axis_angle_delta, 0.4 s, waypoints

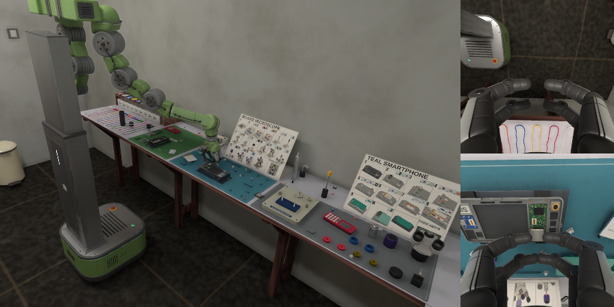R 391 -611 42, 13 0 -99, -2 100 0, 14, tips 18 -14 131, 18 15 131, -18 6 130, -18 -6 130. L 69 540 100, 0 0 -100, -1 100 0, 18, tips 19 17 131, 18 -17 131, -18 -17 131, -18 17 131. Base. Camera -650 -1550 807, 70 55 -45, 64 -76 7

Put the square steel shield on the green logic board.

right position: 0.1 0.1 -0.4; rotation: -0.39 -0.02 0.92 0.4; gripper: 0.0; thumb: 0.0 0.6 -0.4; index: 0.0 -0.7 -0.3; middle: 0.0 -0.4 -0.2; ring: 0.0 0.4 -0.2
left position: 0.0 0.0 0.0; rotation: 0.02 -0.99 0.15 0.1; gripper: 1.8; thumb: 0.0 0.1 0.1; index: 0.0 0.0 0.0; middle: 0.0 0.0 0.0; ring: 0.0 0.1 0.0
base: 0.0 0.1 0.0
